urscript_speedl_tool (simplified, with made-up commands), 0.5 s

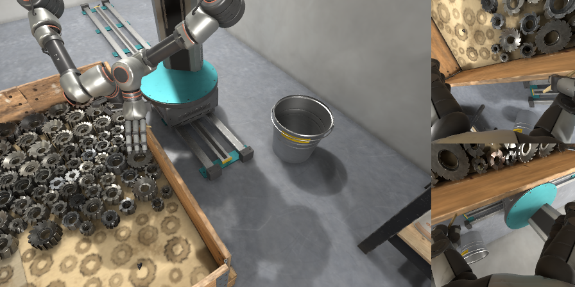R -331 679 764, 11 85 51, -47 -40 78, 126, tips 0 -102 125, 23 100 130, 0 98 133, -23 100 130. L -264 687 596, 3 94 -34, -14 34 93, 126, tips 0 103 124, 23 -102 129, 0 -102 129, -23 -100 130. Base. Camera 960, 0 77 64, 100 1 0

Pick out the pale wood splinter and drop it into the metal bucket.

right: speedl(in_tool([0.000, 0.000, 0.000, 0.00, 0.00, 0.00]), a=5)
right: rq_move(0)
right: set_thumb([0.000, 0.000, 0.000])
right: set_index([0.000, 0.000, 0.000])
right: set_middle([0.000, 0.000, 0.000])
right: set_ring([0.000, 0.000, 0.000])
left: speedl(in_tool([0.000, 0.000, 0.000, 0.00, 0.00, 0.00]), a=5)
left: rq_move(0)
left: set_thumb([0.000, 0.000, 0.000])
left: set_index([0.000, 0.000, 0.000])
left: set_middle([0.000, 0.000, 0.000])
left: set_ring([0.000, 0.000, 0.000])
set_base([0.081, 0.077, 0.638])
